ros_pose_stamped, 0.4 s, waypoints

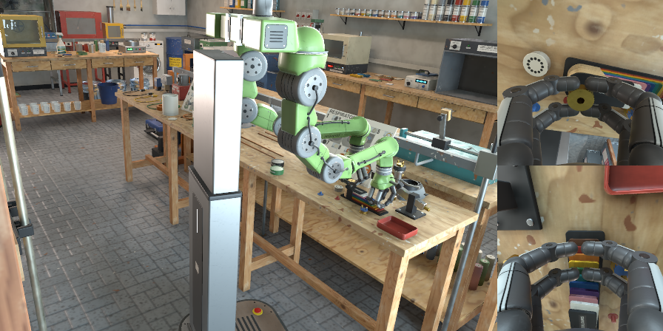R 552 -89 849, 14 4 -99, -96 -23 -14, 3, tips 18 -10 130, 18 9 130, -18 9 130, -18 -9 130. L 511 64 878, 0 0 -100, 41 -91 0, 4, tips 18 12 129, 18 -8 129, -18 -8 128, -18 8 129. Base. Camera -502 -1263 1574, 35 86 -37, 93 -36 5
right_pose: {position: {x: 0.5525, y: -0.0889, z: 0.8492}, orientation: {x: -0.784, y: 0.617, z: -0.042, w: 0.057}}
right_gripper: {position: 0.0029}
right_thumb: {thumb_x: 0.0182, thumb_y: -0.0097, thumb_z: 0.1302}
right_index: {index_x: 0.0184, index_y: 0.0092, index_z: 0.1304}
right_middle: {middle_x: -0.0184, middle_y: 0.0094, middle_z: 0.1305}
right_ring: {ring_x: -0.0184, ring_y: -0.0089, ring_z: 0.1303}
left_pose: {position: {x: 0.5110, y: 0.0638, z: 0.8782}, orientation: {x: 0.977, y: 0.212, z: 0.000, w: 0.002}}
left_gripper: {position: 0.0045}
left_thumb: {thumb_x: 0.0184, thumb_y: 0.0123, thumb_z: 0.1288}
left_index: {index_x: 0.0184, index_y: -0.0082, index_z: 0.1288}
left_middle: {middle_x: -0.0184, middle_y: -0.0077, middle_z: 0.1284}
left_ring: {ring_x: -0.0184, ring_y: 0.0081, ring_z: 0.1286}
base: {forward: 0.0000, left: 0.0000, turn_left: 0.000}

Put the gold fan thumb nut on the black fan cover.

right_pose: {position: {x: 0.5523, y: -0.0898, z: 0.8416}, orientation: {x: -0.784, y: 0.617, z: -0.042, w: 0.057}}
right_gripper: {position: 0.0026}
right_thumb: {thumb_x: 0.0182, thumb_y: -0.0096, thumb_z: 0.1303}
right_index: {index_x: 0.0184, index_y: 0.0091, index_z: 0.1303}
right_middle: {middle_x: -0.0184, middle_y: 0.0091, middle_z: 0.1309}
right_ring: {ring_x: -0.0184, ring_y: -0.0091, ring_z: 0.1305}
left_pose: {position: {x: 0.5110, y: 0.0638, z: 0.8741}, orientation: {x: 0.977, y: 0.212, z: 0.001, w: 0.003}}
left_gripper: {position: 0.0019}
left_thumb: {thumb_x: 0.0183, thumb_y: 0.0123, thumb_z: 0.1290}
left_index: {index_x: 0.0184, index_y: -0.0070, index_z: 0.1279}
left_middle: {middle_x: -0.0184, middle_y: -0.0066, middle_z: 0.1284}
left_ring: {ring_x: -0.0184, ring_y: 0.0063, ring_z: 0.1277}
base: {forward: 0.0000, left: -0.0001, turn_left: 0.000}
